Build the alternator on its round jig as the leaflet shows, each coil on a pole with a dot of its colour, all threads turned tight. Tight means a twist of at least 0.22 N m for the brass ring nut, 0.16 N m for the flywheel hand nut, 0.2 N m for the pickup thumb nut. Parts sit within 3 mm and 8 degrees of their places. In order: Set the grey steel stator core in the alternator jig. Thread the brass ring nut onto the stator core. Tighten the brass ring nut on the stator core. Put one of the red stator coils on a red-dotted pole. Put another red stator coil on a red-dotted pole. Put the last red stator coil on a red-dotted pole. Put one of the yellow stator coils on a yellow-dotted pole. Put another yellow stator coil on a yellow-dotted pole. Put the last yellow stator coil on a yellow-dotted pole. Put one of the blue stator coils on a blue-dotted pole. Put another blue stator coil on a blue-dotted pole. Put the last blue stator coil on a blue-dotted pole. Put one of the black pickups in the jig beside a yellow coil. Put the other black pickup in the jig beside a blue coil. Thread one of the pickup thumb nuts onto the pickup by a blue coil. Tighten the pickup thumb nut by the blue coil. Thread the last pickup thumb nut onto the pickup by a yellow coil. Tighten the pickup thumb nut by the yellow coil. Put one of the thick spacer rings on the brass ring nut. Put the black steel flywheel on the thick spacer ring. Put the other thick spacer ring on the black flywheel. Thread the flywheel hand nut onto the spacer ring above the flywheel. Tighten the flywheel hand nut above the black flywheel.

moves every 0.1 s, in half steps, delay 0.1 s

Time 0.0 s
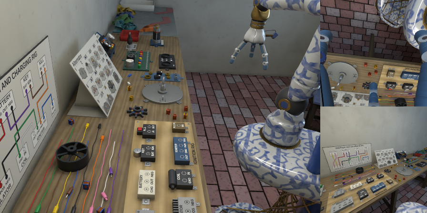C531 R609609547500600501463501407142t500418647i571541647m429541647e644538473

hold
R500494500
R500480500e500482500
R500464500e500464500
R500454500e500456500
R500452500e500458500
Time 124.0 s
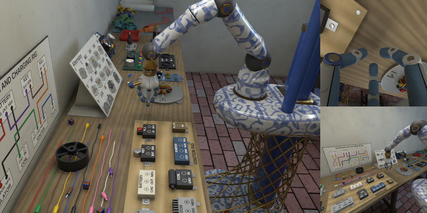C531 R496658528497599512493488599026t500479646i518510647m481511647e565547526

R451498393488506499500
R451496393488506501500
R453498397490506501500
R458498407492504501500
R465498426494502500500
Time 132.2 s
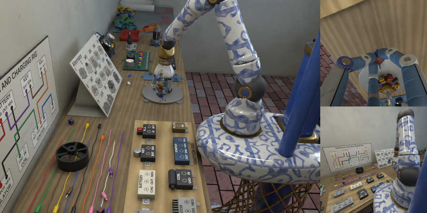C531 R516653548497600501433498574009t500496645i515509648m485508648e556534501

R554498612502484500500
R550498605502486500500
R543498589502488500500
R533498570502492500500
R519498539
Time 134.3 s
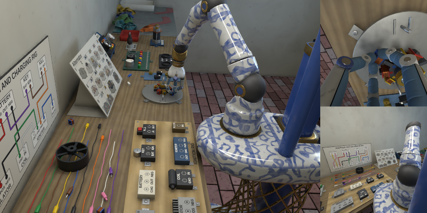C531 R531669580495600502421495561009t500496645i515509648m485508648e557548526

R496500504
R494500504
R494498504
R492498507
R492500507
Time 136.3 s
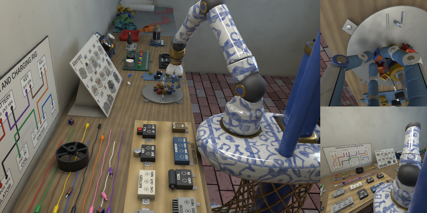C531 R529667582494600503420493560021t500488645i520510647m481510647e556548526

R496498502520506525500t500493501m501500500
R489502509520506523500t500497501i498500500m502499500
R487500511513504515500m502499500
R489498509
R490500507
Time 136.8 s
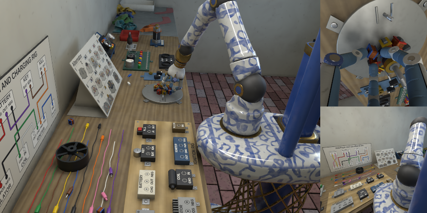C531 R526667584477596518426471561027t500479647i519511647m481511647e565544526

R490500507i499500499
R490500507
R490500507
hold
R498494500
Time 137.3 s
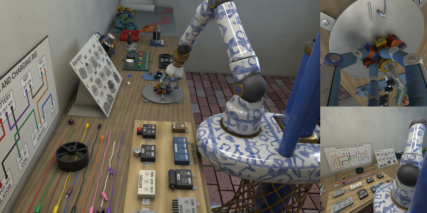C531 R524667586477596518426471561026t500479647i518511646m482511646e563545527

R497474492
R495456480500498500500
R486462447500498498500
R478478413
R470490390498498496500
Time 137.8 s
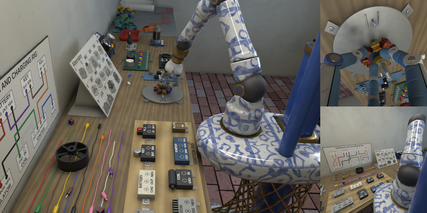C531 R521660578477596518425471560026t500479647i518511646m482511646e563540520

R469496382496496494500
R467498378
R465498378498496496500
R467498378496496494500
R467498378496496494500
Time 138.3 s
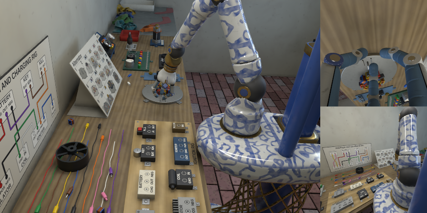C531 R512658546480597516423475558026t500479647i518511646m482511646e559533501

R465498378496496494500
R465498380496496494500
R465498378496496494500
R465498376496494494500
R465498378496494494500
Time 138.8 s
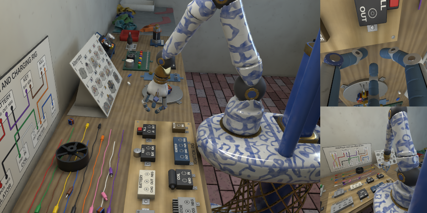C531 R503658513485598512420481556026t500479647i518511646m482511646e556531483

R465498378496496494500
R467498378496496494500
R465498376496496494500
R465498378496496494500
R465498378494494494500
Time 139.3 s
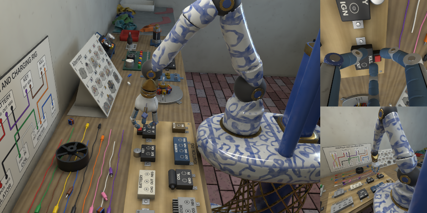C531 R493658480490599509416487553026t500479647i518511646m482511646e552532469

R465498378494494494500
R465498378496496496500
R465498378496496496500
R465498378496496496500
R465498380496496496500
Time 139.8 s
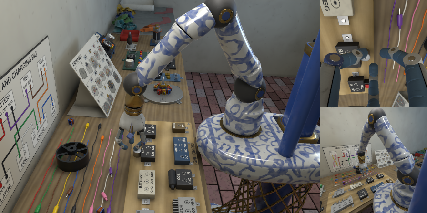C531 R484657447495600505414493550026t500479647i518511646m482511646e547538456

R465498378496496496500
R465498378496496496500
R465498378496496496500
R468500386496496498500
R470504396496496498500
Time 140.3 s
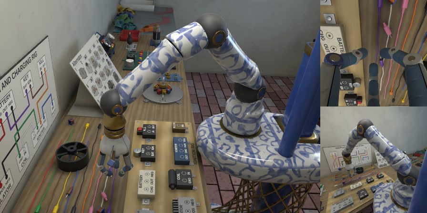C531 R475657414499600502412498547026t500479647i518511646m482511646e540549442

R474514414
R481522437
R490516467
hold
R500500502498500500500
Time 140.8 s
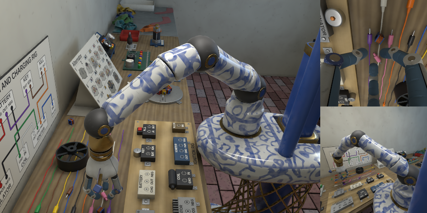C531 R470660397500600501411499546026t500479647i518511646m482511646e534562432

R500500502498500500500
R498502498t500497500i503501500m498501500
R497516490t500496500i504502500m497502500
R499534480498502500500t500496500m497502500
R498548478
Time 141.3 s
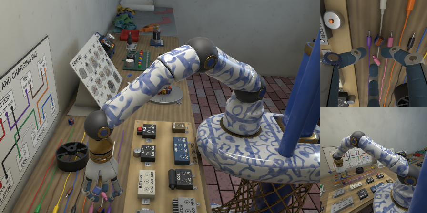C531 R469663395500600500411500546031t500476647i521512646m480512646e534563432

R499550482
R499544490
R500534496
R500518500
hold
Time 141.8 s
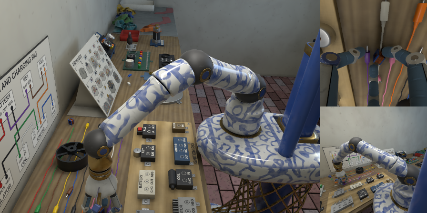C531 R469674392500600499412500547034t500475647i522513646m479513647e531571429

hold
hold
Rt500507502i495497501m505497501
hold
Rt500508500i495497500m506496500
Rt500512497i494497499m505497499
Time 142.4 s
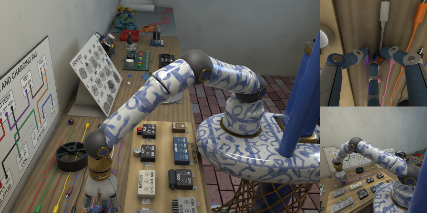C531 R469674392500600499412500547025t500481649i518511647m482510648e531571429

Rt500513496
Rt500511497i494497499m505498499
Ri493496499m507497498
Ri493497499m509497497
Ri491497498m511497497
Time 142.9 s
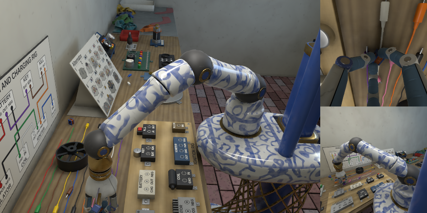C531 R469674392500600499412500547011t500495645i516508648m484508648e531571429

Rt500502499i489497496m512497495
Rt500503499i489498495m513498494
hold
R500496500
R502474502
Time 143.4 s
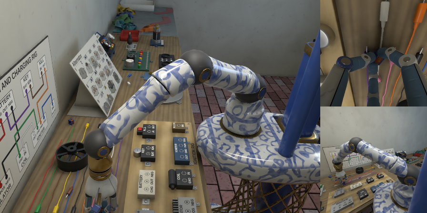C531 R469674392500600499412500547010t500495645i516508648m485508647e531571429

R503448508
R510428525500492500500
R518422549500484500500
R528438580500476498500
R536460604500472498500
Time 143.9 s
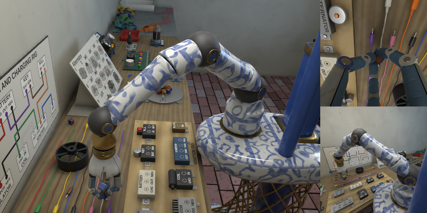C531 R472659399499600499408500540010t500496645i516508648m486508647e535559434

R541478617500468500500
R543488621500464500500
R543494619502462498500
R543494621502460498500
R545494621500460498500
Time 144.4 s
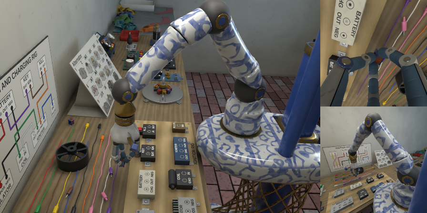C531 R483654430499600498400499509010t500496645i516508648m486508647e543542452

R545494621500458500500
R543496619500456500500
R541496619502456500500
R541494619502456500500
R543494619500456500500
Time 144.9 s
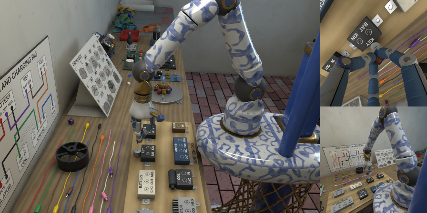C531 R495652462499600498405498469010t500496645i516508648m486508647e552532470

R543494619500454498500
R543494619500454500500
R543494619502456500500
R543494619502456500500
R541494617500456500500
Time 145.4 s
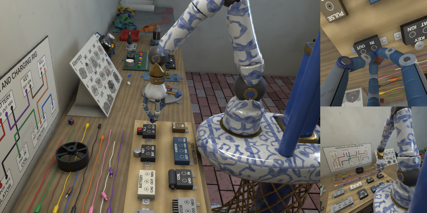C531 R506651494499600497425498434010t500496645i516508648m486508647e561528482

R541494619500458500500
R541494617502460500500
R541496617502460500500
R539494620500462502500
R541494617500464502500
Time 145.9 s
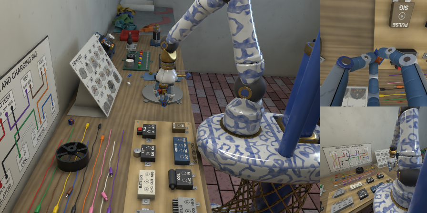C531 R518649526500600496456497410010t500496645i516508648m486508647e565529493

R541494617502468500500
R538494612502470500500
R533496600502476500500
R528496582502482500500
R517498547502490500500
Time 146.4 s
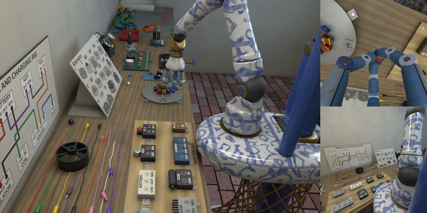C531 R529648555500600496481496402010t500496645i516508648m486508647e566532506

R505498518
hold
R500500498500500500500
hold
hold
hold
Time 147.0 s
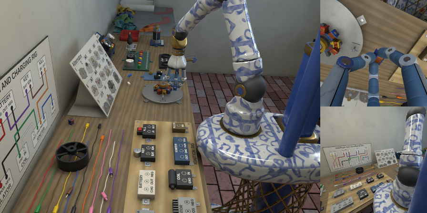C531 R530648559500600496484497401010t500496645i516508648m486508647e566533509

B500495500
B500486500
B500477500
B500468500
B499461500
